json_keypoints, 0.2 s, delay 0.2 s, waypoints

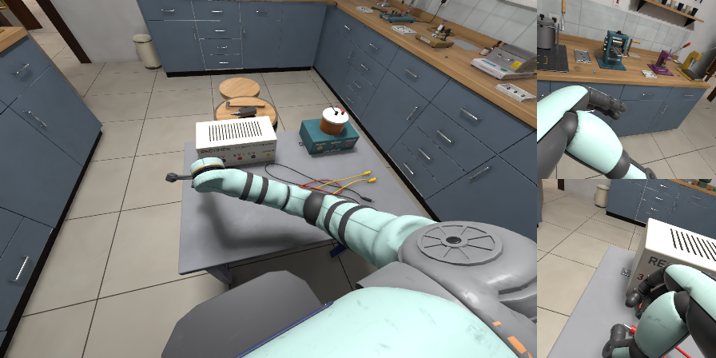R 540 32 91, 17 44 -88, 93 -37 0, 14, tips 14 21 91, 14 58 92, 5 36 62. L 484 360 543, 84 -24 -49, -21 -97 12, 81, tips 13 10 103, 18 -89 104, 3 -89 105. Base. Head -23 47. Camera 138 -32 586, 52 -27 -81, -39 -92 6
{"right": {"points": [519.6, -21.1, 196.5, 524.1, 37.8, 90.8, 555.6, 25.5, 90.6], "thumb": [13.9, 20.9, 90.6], "index": [14.1, 58.3, 92.1], "middle": [5.4, 36.4, 62.3]}, "left": {"points": [382.9, 388.8, 601.7, 473.0, 311.1, 549.2, 494.4, 408.7, 537.6], "thumb": [12.7, 10.3, 103.3], "index": [17.8, -89.0, 104.3], "middle": [3.4, -89.5, 105.3]}, "base": [0.0, 0.0, 0.000], "head": [-0.406, 0.821]}

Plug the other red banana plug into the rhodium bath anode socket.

{"right": {"points": [519.6, -21.0, 196.5, 524.1, 37.8, 90.6, 555.9, 25.2, 90.5], "thumb": [13.9, 20.4, 90.7], "middle": [5.5, 36.5, 61.8]}, "left": {"points": [383.2, 389.6, 601.6, 472.9, 311.2, 549.2, 494.9, 408.6, 537.6]}, "base": [8.4, -40.6, -0.025], "head": [-0.405, 0.818]}
